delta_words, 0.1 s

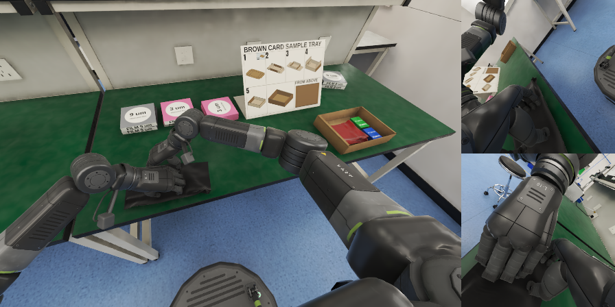R -196 518 322, -1 100 0, -97 -1 -22, 47, tips 14 16 124, 21 78 125, 4 78 125, -13 79 121, -28 80 110. L -177 517 244, -2 98 20, -97 2 -23, 47, tips 15 -16 124, 21 -78 125, 4 -78 125, -13 -78 121, -28 -81 110. Base. Head -17 43. Camera 535, 4 78 62, 100 -5 0

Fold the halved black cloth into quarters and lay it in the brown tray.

R down 1 close 1t500500500i500499500m500499500r500500500l500499500 L down 1 away 1 open 1t500500500i500500500m500501500r500501500l500501500 B500500500 E500500
